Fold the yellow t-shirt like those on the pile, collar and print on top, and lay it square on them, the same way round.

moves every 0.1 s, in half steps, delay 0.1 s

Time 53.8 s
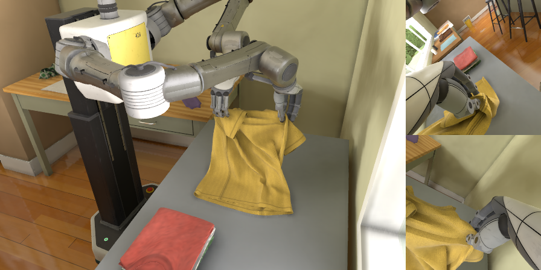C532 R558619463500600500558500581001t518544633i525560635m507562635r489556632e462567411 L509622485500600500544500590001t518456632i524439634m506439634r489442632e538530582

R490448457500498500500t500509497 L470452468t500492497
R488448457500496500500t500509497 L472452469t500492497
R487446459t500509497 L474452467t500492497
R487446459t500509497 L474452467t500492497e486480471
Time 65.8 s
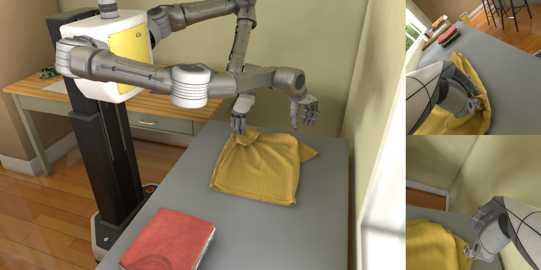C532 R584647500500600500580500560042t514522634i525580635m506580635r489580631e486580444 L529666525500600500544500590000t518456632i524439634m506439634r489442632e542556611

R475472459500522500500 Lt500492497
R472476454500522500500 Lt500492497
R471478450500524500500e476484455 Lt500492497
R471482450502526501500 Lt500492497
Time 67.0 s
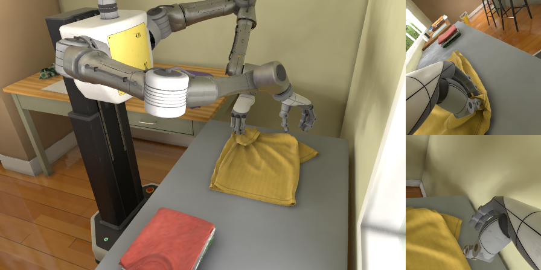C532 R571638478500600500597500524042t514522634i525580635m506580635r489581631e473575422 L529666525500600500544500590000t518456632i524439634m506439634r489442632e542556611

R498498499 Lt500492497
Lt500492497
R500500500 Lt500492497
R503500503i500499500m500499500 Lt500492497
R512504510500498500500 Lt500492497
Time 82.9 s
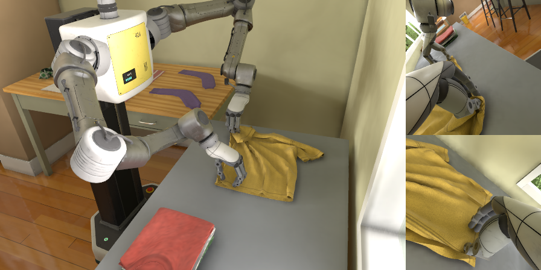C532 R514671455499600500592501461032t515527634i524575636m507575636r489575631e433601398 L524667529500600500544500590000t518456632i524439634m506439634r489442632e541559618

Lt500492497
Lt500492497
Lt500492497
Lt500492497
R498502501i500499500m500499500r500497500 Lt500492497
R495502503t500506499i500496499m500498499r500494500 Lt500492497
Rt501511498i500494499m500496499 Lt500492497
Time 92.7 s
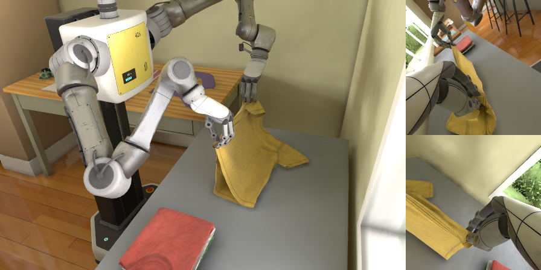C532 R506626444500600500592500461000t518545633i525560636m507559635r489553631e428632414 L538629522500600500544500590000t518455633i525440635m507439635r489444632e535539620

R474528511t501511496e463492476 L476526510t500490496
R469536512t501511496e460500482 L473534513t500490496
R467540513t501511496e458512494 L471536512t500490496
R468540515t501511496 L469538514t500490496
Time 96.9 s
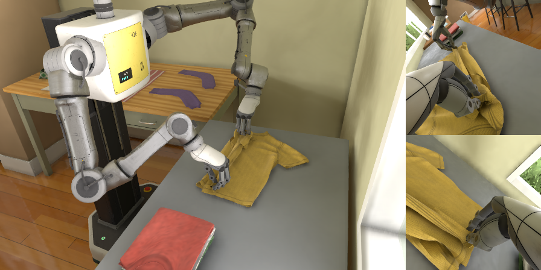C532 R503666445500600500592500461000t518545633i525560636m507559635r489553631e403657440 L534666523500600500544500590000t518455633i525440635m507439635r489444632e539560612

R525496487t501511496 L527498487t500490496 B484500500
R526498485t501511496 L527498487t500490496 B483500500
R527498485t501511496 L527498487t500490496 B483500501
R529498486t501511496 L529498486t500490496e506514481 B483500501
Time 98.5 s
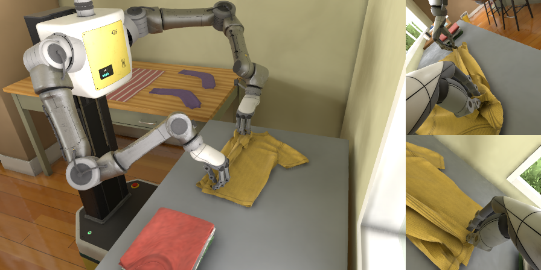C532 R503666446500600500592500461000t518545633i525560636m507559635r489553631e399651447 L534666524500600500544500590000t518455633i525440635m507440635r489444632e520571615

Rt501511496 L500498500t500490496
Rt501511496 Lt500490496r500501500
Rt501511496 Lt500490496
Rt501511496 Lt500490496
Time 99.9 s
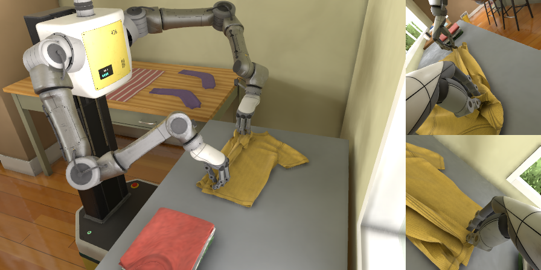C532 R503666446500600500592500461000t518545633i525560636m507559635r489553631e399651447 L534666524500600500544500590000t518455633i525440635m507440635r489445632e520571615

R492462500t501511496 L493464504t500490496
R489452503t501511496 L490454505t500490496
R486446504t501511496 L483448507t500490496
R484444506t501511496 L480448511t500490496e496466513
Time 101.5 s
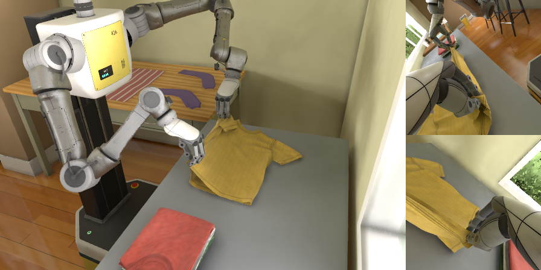C532 R483649455500600500592500461000t518545633i525560636m507559635r489553631e394652446 L513652533500600500544500590000t518455633i525440635m507440635r489445632e516553627

R460524515t501511496 L462526516t500490496
R462526514t501511496 L464528514t500490496
R465526512t501511496 L467528513t500490496
R469524512t501511496e460506507 L469528512t500490496e504512495
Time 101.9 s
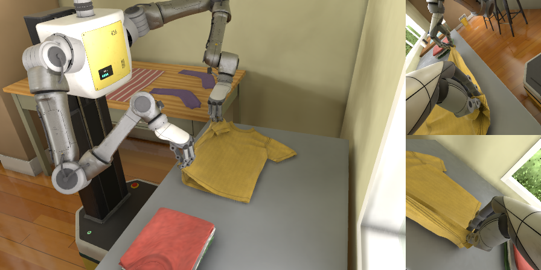C532 R476654458500600500592500461000t518545633i525560636m507559635r489553631e386656449 L506657536500600500544500590000t518455633i525440635m507440635r489445632e516554628

R474522511t501511496 L474524509t500490496e504510493
R481516507t501511496 L479518506t500490496e503514497
R488510505t501511496 L486512504t500490496
R493506502t501511496 L493506502t500490496
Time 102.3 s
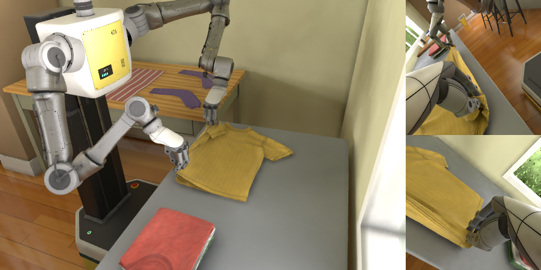C532 R471658460500600500592500461000t518545633i525560636m507559635r489553631e378657451 L502661538500600500544500590000t518455633i525440635m507440635r489445632e516556628

Rt501511496 L498502501t500490497
Rt501511496 Lt500490497
Rt501511496 Lt501490496
Rt501511496 Lt501490496
Rt501511496 Lt500490496
Rt501511496 Lt500490496
R501498498t501511496 L498498499t500490496
R503496497t501511496 L502496499t500490496
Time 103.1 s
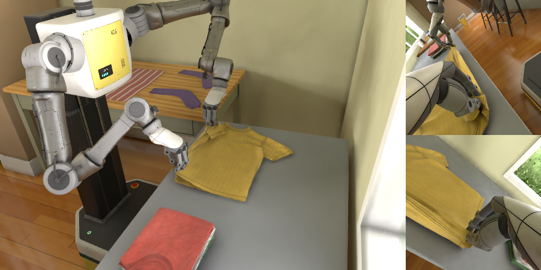C532 R471659460500600500592500461000t518545633i525560636m507559635r489553631e377658451 L501662538500600500544500590000t518455633i525440635m507440635r489445632e516557629

R510492495t501511496 L507492496t500490496
R519490491t501511496 L512488493t500490496
R529490486t501511496 L520484489t500490496
R534492483t501511496 L526484489t500490496
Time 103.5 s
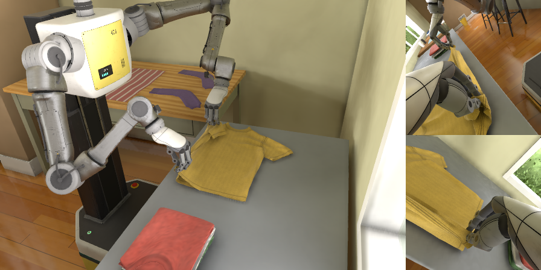C532 R474658459500600500592500461000t518545633i525560636m507559635r489553631e380657450 L504661537500600500544500590000t518455633i525440635m507440635r489445632e516556627

R537494482t501511496 L529488488t500490496
R536498484t501511496 L529492486t500490496
R534502483t501511496 L529498488t500490496
R534506483t501511496 L529504488t500490496
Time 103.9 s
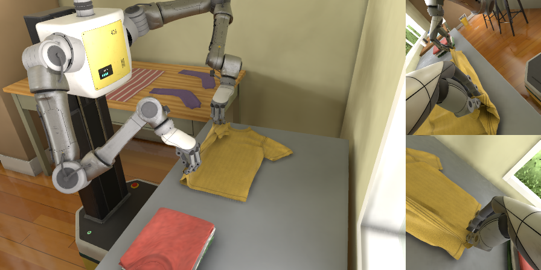C532 R481657455499600500592501461000t518545633i525560636m507559635r489553631e386655448 L509659535500600500544500590000t518455633i525440635m507440635r489445632e517555626

R532516485t501511496 L526512489t500490496
R531524486t501511496 L524518489t500490496e508522481
R527530485t501511496 L522522490t500490496
R522532488t501511496 L520522489t500490496
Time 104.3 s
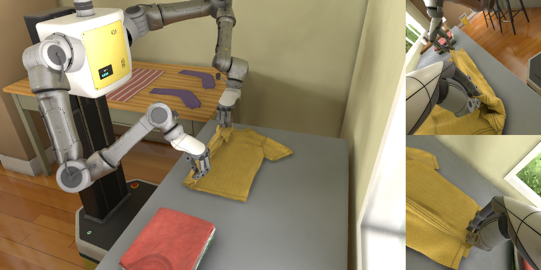C532 R488660452499600500592501461000t518545633i525560636m507559635r489553631e390654448 L515661532499600500544500590000t518455633i525440635m507440635r489445632e518559623

R517528491t501511496 L514522494t500490496
R510522495t501511496 L511518497t500490496
R505512497t501511496 L505510497t500490496
R501506498t501511496 Lt500490496
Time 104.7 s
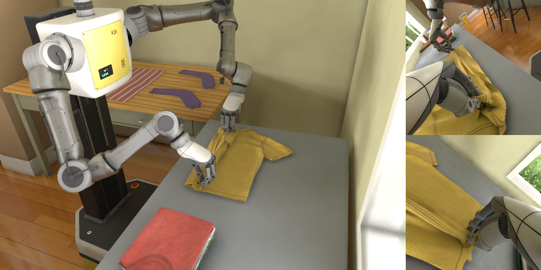C532 R493666450500600500592500461000t518545633i525560636m507559635r489553632e391654449 L519666530500600500544500590000t518455633i525440635m507440635r489445632e519564621

Rt501511496 Lt500490496
Rt501511496 L499498502t500490496
Rt501511496 Lt500490496
Rt501511496 Lt500490496
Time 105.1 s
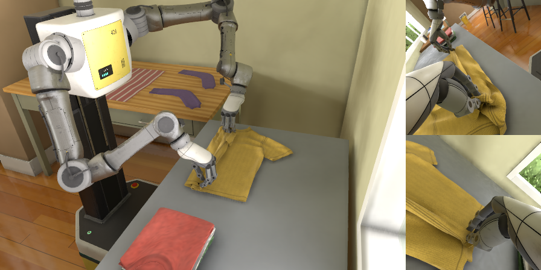C532 R493667450500600500592500461000t518545633i525560636m507559635r489553631e390654449 L519667530500600500544500590000t518455633i525440635m507440635r489445632e519564621

Rt501511496 Lt500490497
R501498498t500507498i499494498m500498499r500502500 L500498500t500494498i499505498m500503499r500498500
R506498495t500501500i499498499m499500500r500505500 L502498501t499501500i500501499m500500499r500494500
R507498496t499492501i500504500m500505500r500511500 L504498501t498509501i500495500m500495500r500492499
R507498496t499495501i500501500m500502500r500506500 L503500503t499507501i500498500m500498500r500494500
R507498496t499492500i500504500m500505500r500506500 L503498503t499508501i500495501m500495501r500493500
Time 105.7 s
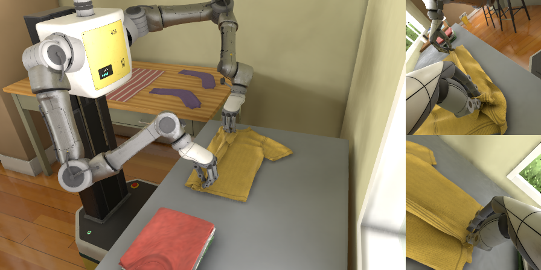C532 R494667449500600500592500461000t518544634i525560636m506559635r489556631e391654448 L520667530500600500544500590001t518456633i525439635m507439635r489442631e519565621

R507498496t500498500i500501500m500501500r500501500 L504498501t499503500i500498500m500498500
R507498498t499496500i500504500m500504500r500505500 L504498501t499505500i500495500m500495500r500494500
R507498498t500499500i500502500m500501500r500502500 L502498501t500501500i500499500m500499500r500498500
R507498496t499496500i500505500m500505500r500505500 L504498501t499504500i500496500m500496500r500496500
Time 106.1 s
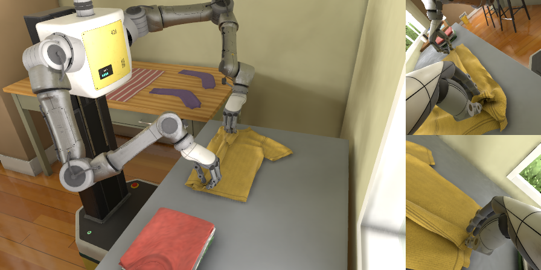C532 R496667448500600500592500461010t516537634i525563636m506564635r489564631e393653448 L522667531500600500544500590015t516465634i525434635m507434635r489433631e519566621

R506498495t499493500i500507500m500507500r500507500 L504498501t499506500i500494500m500494500r500494500
R502498499t498490500i500510500m500510500r500510500 Lt498510500i500491500m500491500r500491500
R500496500t498490500i500509500m500509500r500509500 L498496501i500492500m500493500r500492500
R498490499t499494500i500506500m500506500r500506500 L498490501
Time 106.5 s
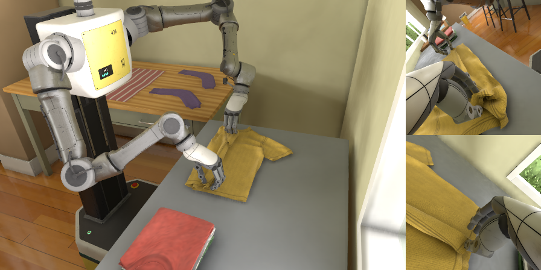C532 R497667448500600500592500461025t515530634i525571635m507571635r489572631e394653448 L523667531500600500544500590028t515471634i525427635m507427635r489426631e519566622

R498484499t500501500i500499500m500499500r500499500 L498484499500498500500t500501500i500499500m500499500r499500500
R498478499t500499500i500501500m500501500r500501500 L498476499500496500500t500501500i500499500m500499500r500499500
R500472500500498500500 L498472499500494500500e498474499
R500468500 L500466500500492500500r500499500e498470499
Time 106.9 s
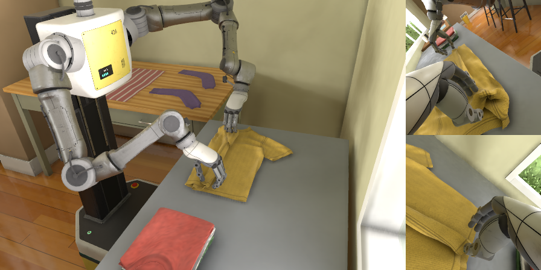C532 R497665448500600500592500461033t514526634i525575635m507576635r489576631e395652447 L523665531500600500543500590036t514476634i525423635m507423635r488422631e519564622

R501466498500496500500 L501462498500490500500
R502464499t500499500i500501500m500501500r500501500 L499460498500488500500
R502464499500496500500 L498462499501486498500
R503464497 L501462498501484498500
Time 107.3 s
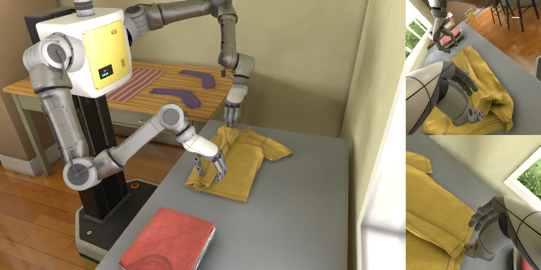C532 R498658447500600500593500463037t514524634i525577635m507578635r489578631e398650445 L523657530500600500536500593038t514476634i525422635m507422635r488421631e518557623

R504466495500496500500 L502462499500482500500
R506466495500496500500 L503462497500480500500
R506466495500496500500 L503462497500478500500e492454491
R506466494500494500500 L503462497500476500500
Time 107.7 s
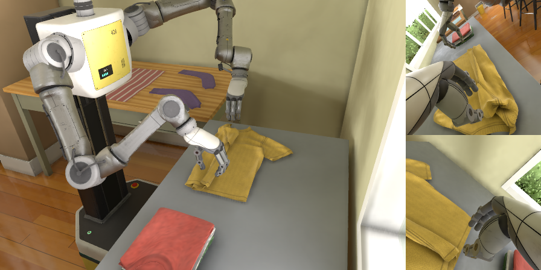C532 R499651447500600500594500466038t514524634i525578636m507578635r489579631e402647443 L524649530500600500524500597038t514476634i525422635m507422635r488421631e516548624

R507466490500494500500 L504464495500474500500e491470502
R508468488500494500500 L504464495500472500500e494502521
R508468486500494500500 L506464495500470500500
R510468486500492500500 L508464494500466500500
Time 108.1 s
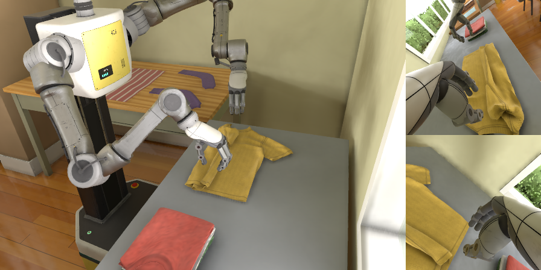C532 R501645444500600500595500469038t514524634i525578636m507578635r489579631e405644440 L525642529500600500506500600038t514476634i525422635m507422635r488421631e514542626

R511468485501492498500 L509464492498464499500
R512470483501492498500 L509464492498462499500
R512470483500492500500 L509464492498460499500
R512472483500492500500 L509466492500462500500
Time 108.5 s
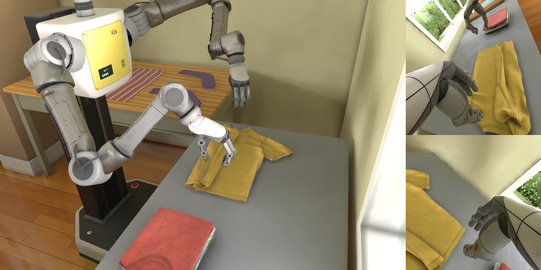C532 R504638441500600500597500475038t514524634i525578636m507578635r489579631e408639437 L528635528500600500481500598038t514476634i525422635m507422635r488421631e513547632

R509474484500494500500 L511470493500464500500
R507480485500496500500 L506478494500472500500
R505486491500496500500 L503484497498480499500
R504492495 L501488498500488500500
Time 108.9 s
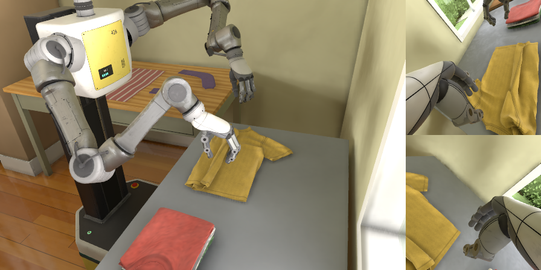C532 R506633438499600500598501479038t514524634i525578636m507578635r489579631e411635434 L530629526500600500457500590038t514476634i525422635m507422635r488421631e513549633

R501494498499498498500 L500494500500494500500
hold
hold
hold
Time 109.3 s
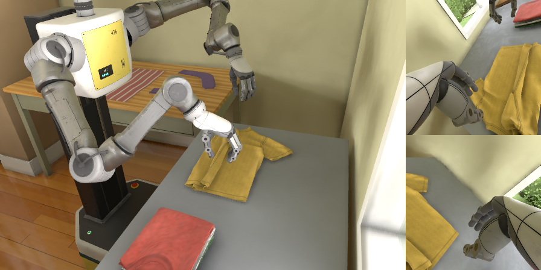C532 R507633437500600500598500481038t514524634i525578636m507578635r489579631e412634434 L530628526500600500452500588038t514476634i525422635m507422635r488421631e513549633

hold
L501498498500498500500
R500500500 L504498495
R504504501500502500500 L512500489500496500500
R508510502500504500500t500501500i500499500m500499500r500499500 L522502482501494498500i500501500
R512516502500506500500 L533504472501490498500e514502460
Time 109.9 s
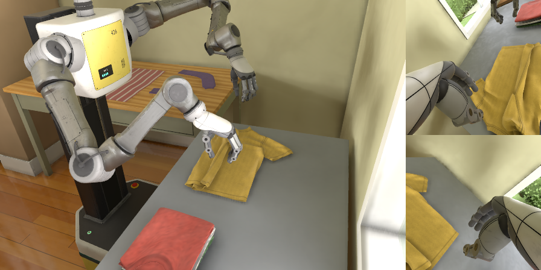C532 R507633437500600500598500481038t514524634i525578636m507578635r489579631e412634434 L531628525500600500451500587038t514476634i525422635m507422635r488421631e514549632

R514520502500506500500i500498500r500498500 L544508465500488500500t500499500m500501500r500501500
R516524503500506500500i500499500m500499500r500499500 L550512461500486500500t500496500i500501500
R516526503500506500500t500501500i500499500m500499500r500499500 L552516459500484500500t500499500
R515526505500508500500m500499500 L551520461501484498500r500501500
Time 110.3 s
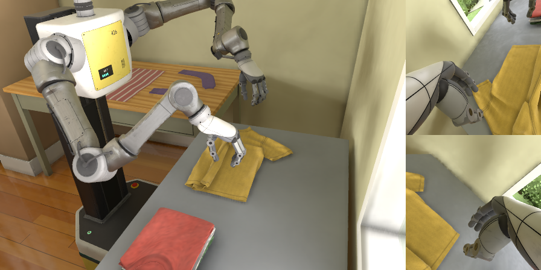C532 R510637437500600500597500476036t514524634i525576635m507577635r489577631e413636436 L540630518499600500444500583036t514475634i525423635m507423635r488422631e517551623

R515526505501508498500t500502500i500499500m500499500r500499500 L549524463499486498500t500501500
R515528505501506498500t500504499i500497499 L546526464499486498500
R514530502500506500500t500501500i500499500m500499500r500499500 L544528465499486498500i500501500m500501500r500501500e512528447
R512528502500506500500 L541530468499486498500t500496500i500502500
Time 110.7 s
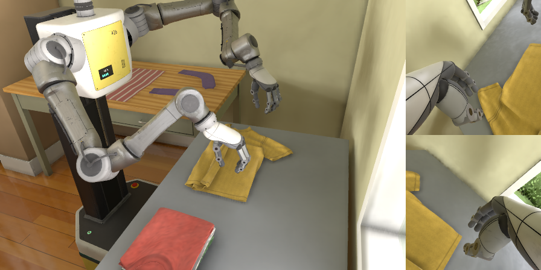C532 R514643438500600500596500472033t515526634i525575635m507576635r489576631e414638439 L551635509499600500435500576035t514475634i525423635m507423635r488423631e520556613

R510528503500506500500m500499500r500499500 L538532470499488498500t500499500i500501500
R509530505498506499500t500504500i500498500 L536534471500488500500t500497500i500501500m500501500
R509530505498506499500t500501500i500499500m500499500r500499500 L533536472500488500500t500502500i500499500
R508530502500506500500 L533538474499488498500
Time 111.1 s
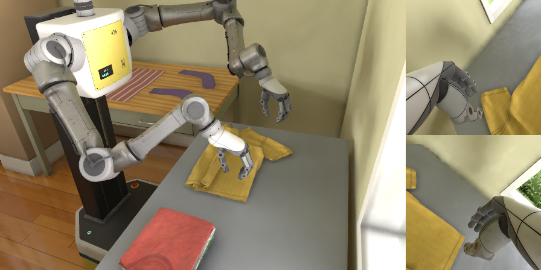C532 R517650438500600500595500467031t515527634i525575635m507575635r489575631e415639442 L559642503499600500429499570032t515473634i525425635m507424635r488424631e521562603

R506530502501506498500t500499500m500499500r500499500 L528540475499490498500t500501500i500500501
R505530504 L525544478501490498500i500501500
R505530504500504500500 L523548480501490498500i500501500e498542451
R503528503500504500500 L519552485499490498500e495540461
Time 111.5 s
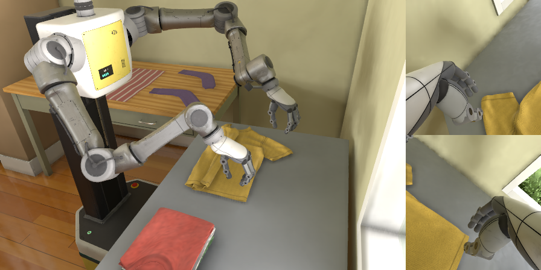C532 R519656439500600500593500464030t515528634i525574635m506574635r489574631e414642444 L566650497499600500423499564033t515474634i525425636m507425635r488424631e521569594

R504526501m500501500 L517550486499492498500e495544463
R501520502500502500500i500499500m500499500 L513542491
R499516502500502500500 L506532494500496500500
R499508502m500499500 L503516497
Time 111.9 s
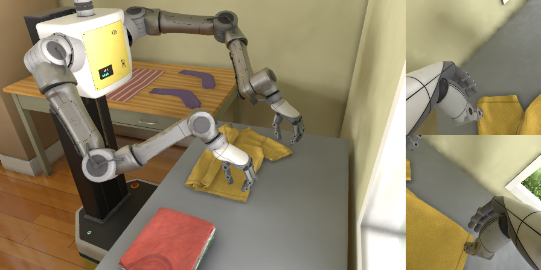C532 R520662439500600500592501462030t515528634i525574635m506574635r489574631e414643446 L570661494500600500420500560032t515474634i525425635m507425635r488424631e520577588

R499502502 L501508498
Re501496496
hold
R498498499
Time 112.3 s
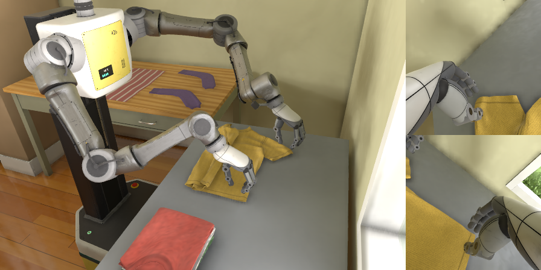C532 R520664439500600500592500461029t515528634i525573635m506573635r489574631e413644446 L571664493500600500419500559032t515474634i525425635m507425635r488424631e520580586

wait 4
L499496502
hold
hold
hold
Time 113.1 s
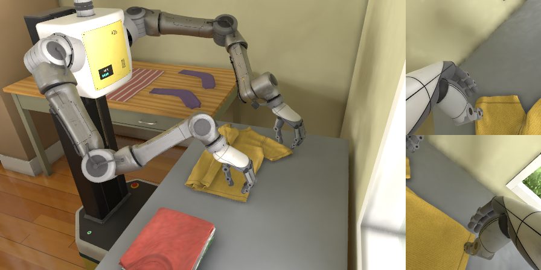C532 R520664439500600500592500461029t515528634i525573635m506573635r489574631e413643446 L571663493500600500419500559032t515474634i525425635m507425635r488424631e520579586

R498500501 L498500501
R498504501 L498504501
R497510503 L498510501
R497514503 L498516501
R495520503 L498522499
